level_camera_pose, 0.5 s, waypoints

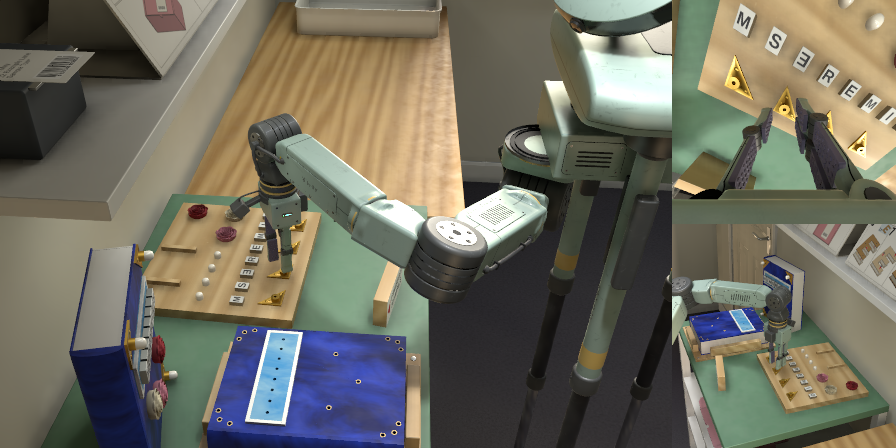R -103 805 1021, 0 100 0, -37 0 93, 30. Base. Camera 867, 0 58 81, 100 1 0
R474701505500600500463500593030 B500500500

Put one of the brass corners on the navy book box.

R474706505500600500463500593030
